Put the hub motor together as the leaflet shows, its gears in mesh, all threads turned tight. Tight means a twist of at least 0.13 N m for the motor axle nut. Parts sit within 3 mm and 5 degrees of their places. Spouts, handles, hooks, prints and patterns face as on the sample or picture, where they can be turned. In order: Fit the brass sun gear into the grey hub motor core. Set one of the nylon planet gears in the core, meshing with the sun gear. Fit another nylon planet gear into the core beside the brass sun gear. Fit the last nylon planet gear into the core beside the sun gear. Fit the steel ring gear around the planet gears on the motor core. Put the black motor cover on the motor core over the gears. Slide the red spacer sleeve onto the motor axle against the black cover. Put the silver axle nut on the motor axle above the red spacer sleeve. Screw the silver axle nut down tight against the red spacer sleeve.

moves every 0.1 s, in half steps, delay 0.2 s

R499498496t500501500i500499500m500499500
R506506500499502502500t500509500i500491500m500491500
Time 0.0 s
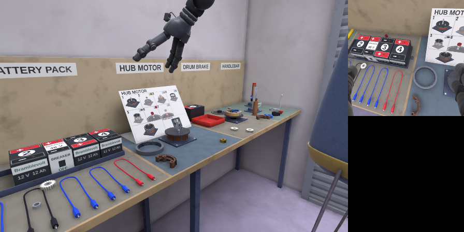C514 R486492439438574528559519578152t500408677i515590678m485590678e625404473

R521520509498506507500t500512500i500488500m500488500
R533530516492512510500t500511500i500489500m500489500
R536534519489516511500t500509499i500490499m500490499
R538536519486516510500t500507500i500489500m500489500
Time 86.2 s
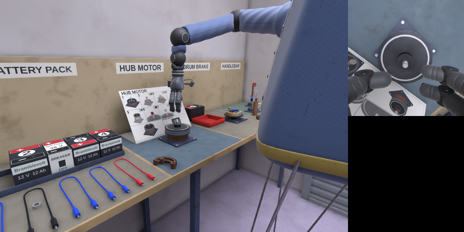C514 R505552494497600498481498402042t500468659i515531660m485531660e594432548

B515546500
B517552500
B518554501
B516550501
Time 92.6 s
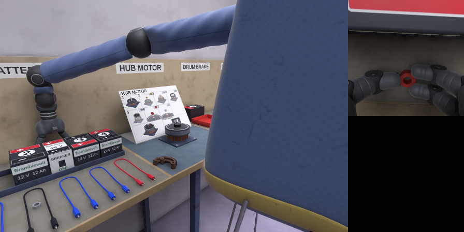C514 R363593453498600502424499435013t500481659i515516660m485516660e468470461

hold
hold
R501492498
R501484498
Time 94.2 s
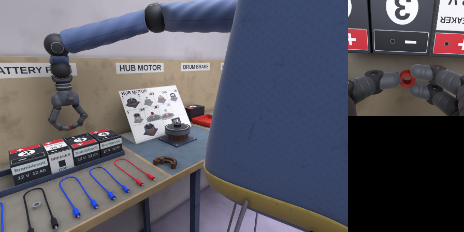C514 R385562458499600501424499435013t500481658i515516660m485516660e486440484

R607476519499478498500e579476561
R609480518499472498500e580476557
R609486518499468496500e581478553
R609488518499468496500
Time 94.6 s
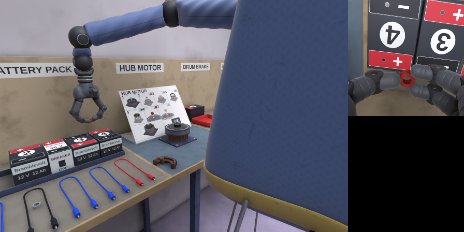C514 R408555462498600501432500427013t500481658i515516660m485516660e504433498

R609490520499468498500
R609492520499468498500
R610494522499468498500e588492542
R608496522499468498500e589492538
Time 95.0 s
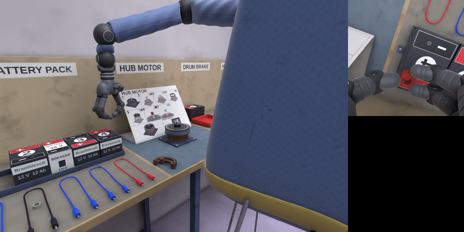C514 R431553466499600500450500413013t500481658i515516660m485516660e523428509

R606496525499468498500e592494535
R607498529501468496500
R604498532501470498500
R603498534499470498500
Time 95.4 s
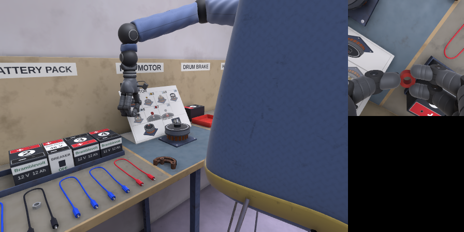C514 R454552471499600500472499404013t500481658i515516660m485516660e544425518

R604500538499468498500e609510526
R600500541501470498500e607506521
R599504544501470498500e611514518
R596506546499468498500e614528515
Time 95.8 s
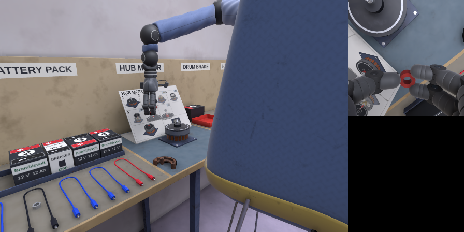C514 R477552479499600500496499400013t500481658i515516660m485516660e567426524

R587512547499468498500e607542512
R575516546501470498500
R553522533502476499500
R529524517502482499500
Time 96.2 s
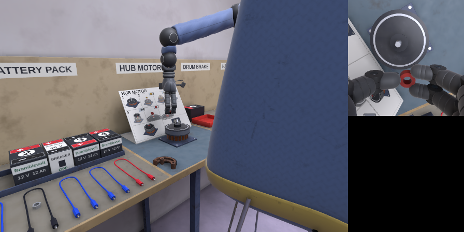C514 R497554489499600499519499402013t500481658i515516660m485516660e591432527

R514524506501490498500
R504520499
R499512496
R499506498
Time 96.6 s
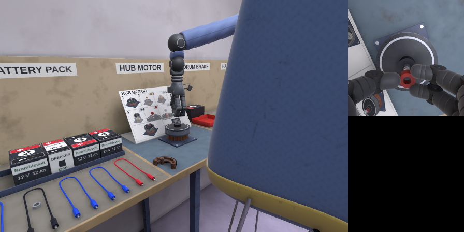C514 R506560494500600499533499406013t500481658i515516660m485516660e600437528

R501502498
hold
hold
hold
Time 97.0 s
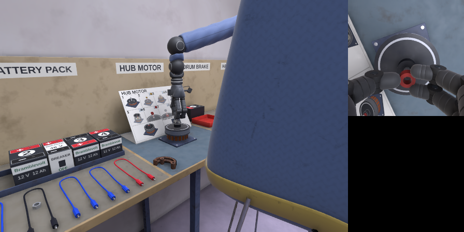C514 R506562494500600499533499406013t500481658i515516660m485516660e600438528

hold
R499498498497500503500
R498502499495500504500
R499502498494500502500
R499502496498500501500
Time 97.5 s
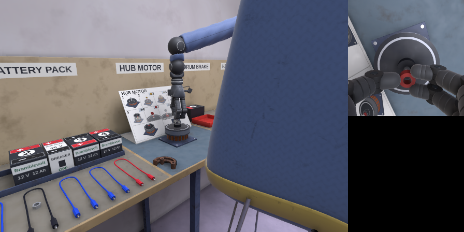C514 R505563494499600498533498406013t500481658i515516660m485516660e601438528

R499506496
R501510496
R501520498
R499528498e497512503
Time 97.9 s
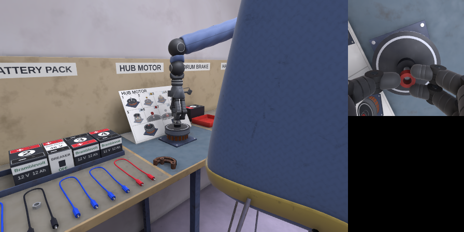C514 R505564494499600496533497406013t500481658i515516660m485516660e601440528

R499522498e499508502
R501510498e500504500
R501502496e504506501
Re504506501
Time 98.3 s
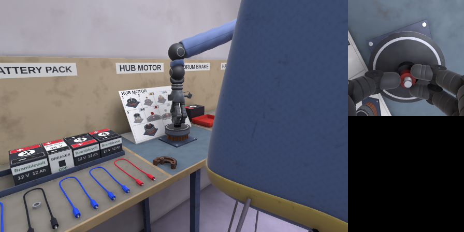C514 R505569494499600496533497406013t500481658i515516660m485516660e600441529

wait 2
Rt500501500i500499500
R499496498m500499500
Rt500499500i500501500m500501500
Rt500498500i500502500m500502500
R501492498t500496500i500504500m500504500
R501484496t500500499i500500499m500500499
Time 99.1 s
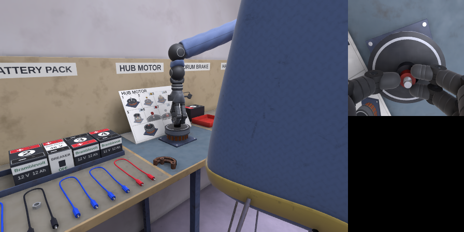C514 R505570494499600496533497406014t500480659i515516660m485516660e600441529

R498466494t500497500i500504500m500504500
R495450489t500499500
R478440466505498505500m500504500e491474496
R458440443514496513500e465464495
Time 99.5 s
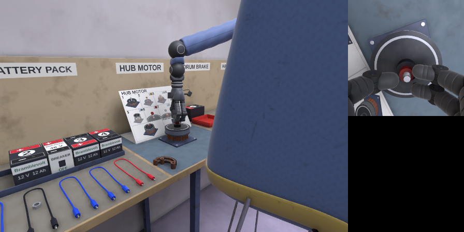C514 R505565494498600496533497406019t500478658i515519659m485519660e601440528

R444454424519494518500i500501500e443468497
R438470415518492520500e426478495
R435484412514492521500e417482493
R435490414511492518500e409486492
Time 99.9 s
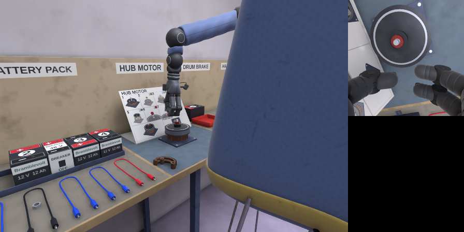C514 R495554482489599507536511407023t500477658i515521660m485522660e593433528

R435494412506492515500e401490488
R435498412503490512500e400492484
R435502414500490508500e402498481
R433504413498490507500e402504477
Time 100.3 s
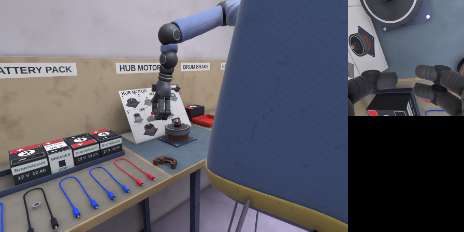C514 R480553464476596513539522411023t500477658i515522660m485522660e570428525

R433506413498492509500e404510474
R435508414499492513500e409514471
R435508414500490515500e413516470
R435510414500490515500e414522467
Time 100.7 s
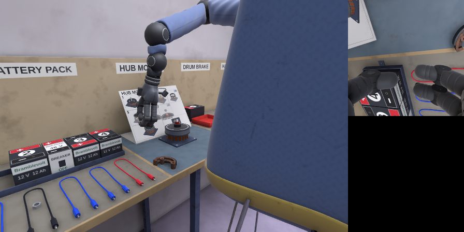C514 R465554446470595512543524413023t500477658i515522660m485522660e545427519

R433512415501490518500e419530468
R435514414500490523500e425536467
R436512416501490525500
R438514415500490523500
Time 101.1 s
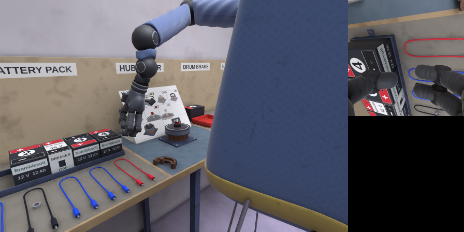C514 R450557428459591510546530417023t500477658i515522660m485522660e523430510

R435514414499490519500
R433516415497490511500e438538461
R432516417495490497500
R432516417495490483500
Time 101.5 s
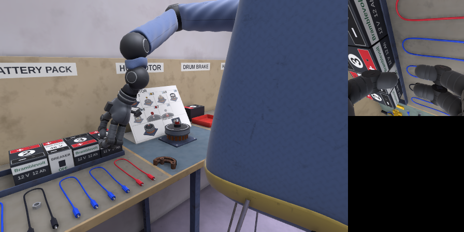C514 R435561410446584506548537420023t500477658i515522660m485522660e506438500

R429518416496492472500
R429520416497492466500e422506418
R430524418498490463500e421508409
R430526419500490463500e421516401
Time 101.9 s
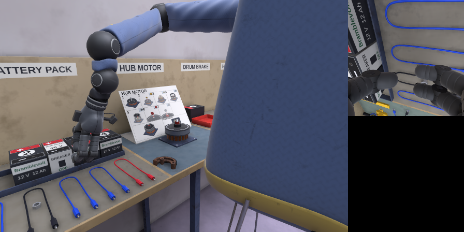C514 R420565392459591500557526422023t500477658i515522660m485522660e489441487

R433534421503492464500e417528384
R438542426505492465500e422536380
R455550442504494470500e439540398
R472550464502496479500
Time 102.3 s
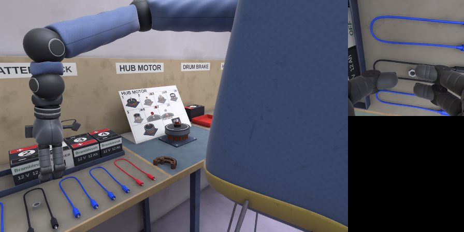C514 R406573376486599499567509427023t500477658i515522660m485522660e471444464

R487538483501498489500
R496524495
R502510501
R502502501
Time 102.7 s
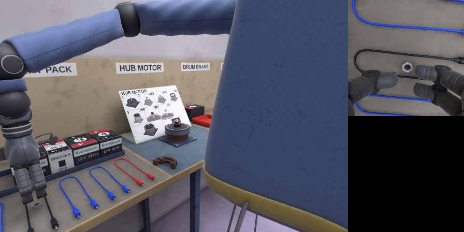C514 R400582369500600500570500428023t500477658i515522660m485522660e461451447

hold
hold
R504522499500498500500
R506542500
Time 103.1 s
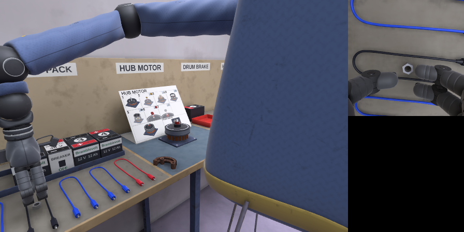C514 R400583369500600500570500428023t500477658i515522660m485522660e461453447

R504542499
R500528500
R502518499
R503510497
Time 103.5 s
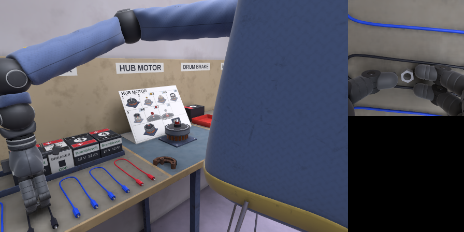C514 R401591369500600500571500429023t500477658i515522660m485522660e460457446

R501502498
hold
Ri500501501
Rm500500501
Rt500499501
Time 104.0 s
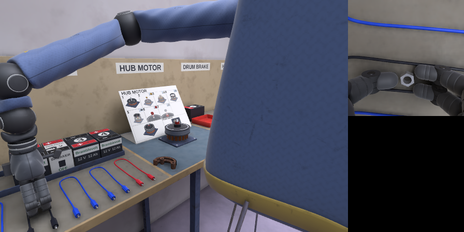C514 R401593369500600500571500429023t500477658i515521659m485522660e460459446

hold
R502502499t500504501i500497501m500496501
Ri500496501
Rt500505500m500495500
Rt500504500i500495500m500495500
Rt500503500i500495500m500495500
Rt500503500m500495500
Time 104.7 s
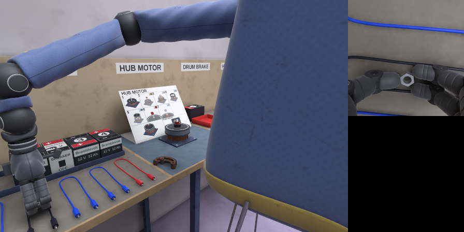C514 R401593369500600500571500429015t500481659i515518660m485518660e460459446

Rt500498500i500496500m500500501
Ri500496500m500501500
Ri500495500
hold
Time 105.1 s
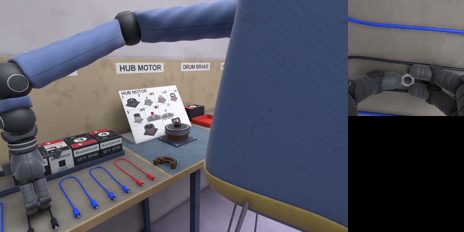C514 R401593369500600500571500429010t500482658i515514660m485514660e460459446

Ri500496501
Ri500496501
Rt500501500i500501500
Rt500503499i500500499m500498499
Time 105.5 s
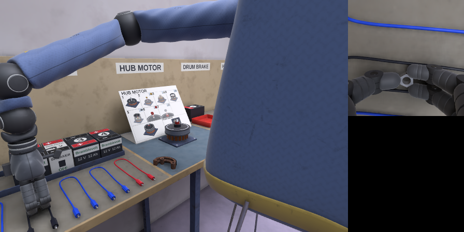C514 R401593369500600500570500429010t500480658i515510660m485515659e460459446

Rt500504499i500500499
Ri500499500
Rm500498500
Ri500498500
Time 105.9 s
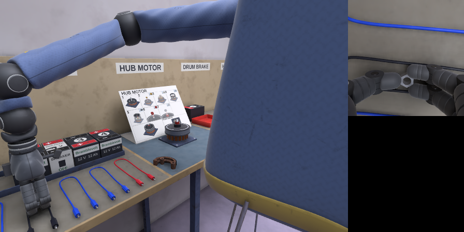C514 R401593370500600500570500429008t500482658i515510659m485515659e460459446

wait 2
R501498498
R501492498
R502486499
R502482499
R501478498
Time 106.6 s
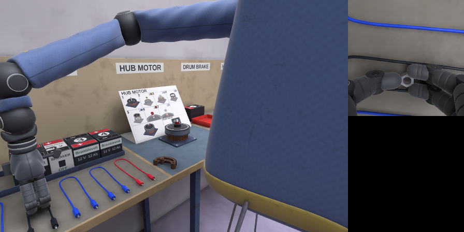C514 R401592369500600500571500429008t500482658i515510660m485515660e460459446

R501478498
hold
R499494498
hold
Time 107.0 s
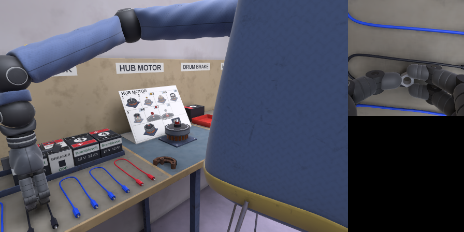C514 R401588370500600500571500429008t500482658i515510660m485515660e461456447

hold
R502478499e499484496
R507458504502498499500
R520446521500492500500
R538448539500482500500
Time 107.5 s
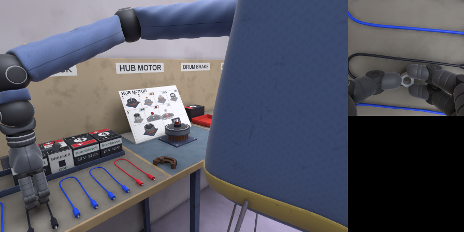C514 R401587370500600500571500429008t500482658i515510660m485515660e461455447

R547452558500472500500
R552460562500466500500
R555468564499464498500e546456564
R555472564501464498500
